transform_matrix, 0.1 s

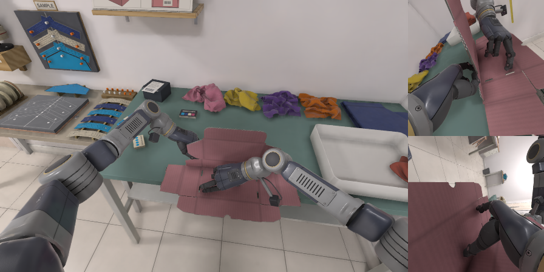R 537 14 813, 45 30 -84, -49 87 5, 96, tips 12 -14 122, 22 106 124, 7 107 125, -10 40 66, -21 39 60. L 611 130 845, -13 -15 -98, -22 97 -12, 0, tips 32 -77 97, 29 -111 119, 5 -40 64, -10 -37 58, -22 -38 55. Base. Head 8 42. Camera 114 12 1420, 74 10 -67, 14 -99 0
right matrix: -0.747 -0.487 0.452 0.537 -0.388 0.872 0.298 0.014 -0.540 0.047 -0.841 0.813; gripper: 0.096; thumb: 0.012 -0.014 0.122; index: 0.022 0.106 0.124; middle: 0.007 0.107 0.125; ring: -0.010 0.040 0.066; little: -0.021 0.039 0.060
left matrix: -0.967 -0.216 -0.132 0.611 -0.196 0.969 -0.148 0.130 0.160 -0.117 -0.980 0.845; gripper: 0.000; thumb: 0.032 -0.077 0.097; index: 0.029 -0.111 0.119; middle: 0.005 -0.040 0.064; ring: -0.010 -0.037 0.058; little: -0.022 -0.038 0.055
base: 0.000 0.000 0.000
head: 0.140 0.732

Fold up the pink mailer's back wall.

right matrix: -0.665 -0.494 0.560 0.538 -0.333 0.868 0.369 0.014 -0.668 0.059 -0.741 0.804; gripper: 0.090; thumb: 0.017 -0.010 0.124; index: 0.024 0.106 0.124; ring: -0.011 0.040 0.066; little: -0.021 0.039 0.059
left matrix: -0.965 -0.194 -0.177 0.598 -0.177 0.978 -0.106 0.118 0.193 -0.071 -0.979 0.845; thumb: 0.033 -0.078 0.094; index: 0.031 -0.112 0.120; ring: -0.010 -0.038 0.058
head: 0.139 0.731
